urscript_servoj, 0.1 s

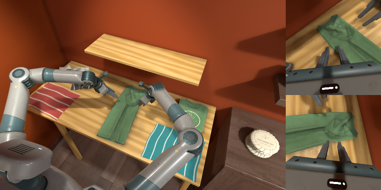R joints 104 32 -101 85 -71 59 -26, 739 -85 79, 23 44 -87, 96 -28 11, 35. L joints 110 37 -105 103 84 -56 39, 715 114 88, 46 -29 -84, -52 -85 1, 34. Torso joints 510. Base. Camera 43 -395 983, 62 27 -74, 41 -91 2
servoj([1.8194, 0.5626, -1.7642, 1.4798, -1.2441, 1.0240, -0.4607]) # right
rq_move(185) # right
servoj([1.9131, 0.6495, -1.8376, 1.8036, 1.4738, -0.9783, 0.6800]) # left
rq_move(186) # left
set_torso([0.510])
set_base([0.000, 0.000, 0.0000])

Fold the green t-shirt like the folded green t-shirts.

servoj([1.7930, 0.5437, -1.7675, 1.4308, -1.2677, 0.9377, -0.3172]) # right
servoj([1.8479, 0.6391, -1.8144, 1.6845, 1.4847, -0.8948, 0.5104]) # left
rq_move(185) # left
set_base([0.000, 0.000, 0.0003])
